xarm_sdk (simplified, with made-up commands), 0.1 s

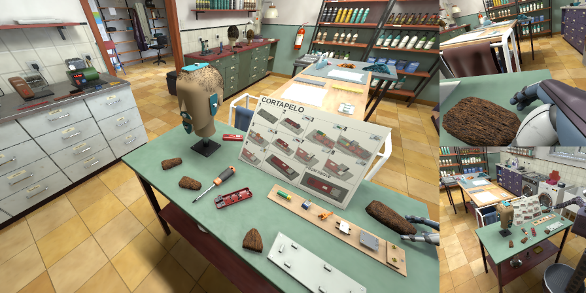R 562 -439 882, 35 68 -64, 88 -48 -3, 74, tips 12 -5 105, 20 82 105, 6 82 105, -8 34 54, -18 33 49. Base. Head 21 40. Camera 130 27 1410, 72 28 -64, 36 -93 0
arm.set_servo_cartesian([562.1, -439.3, 881.8, -177.0, -49.9, 59.2])
arm.set_gripper_position(784)
arm.move_thumb(12.3, -4.6, 104.9)
arm.move_index(20.1, 82.3, 105.4)
arm.move_middle(5.6, 82.4, 105.0)
arm.move_ring(-8.0, 33.6, 54.2)
arm.move_little(-18.0, 32.9, 48.8)
base.move(0.0, 0.0, 0.0)
head.move(21.1, 39.6)

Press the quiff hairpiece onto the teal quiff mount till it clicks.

arm.set_servo_cartesian([561.9, -439.8, 890.1, -177.0, -49.9, 59.1])
arm.set_gripper_position(787)
arm.move_thumb(12.3, -4.5, 104.9)
arm.move_index(20.0, 82.5, 105.3)
arm.move_middle(5.6, 82.4, 104.9)
arm.move_ring(-8.1, 33.6, 55.9)
arm.move_little(-17.8, 32.9, 49.6)
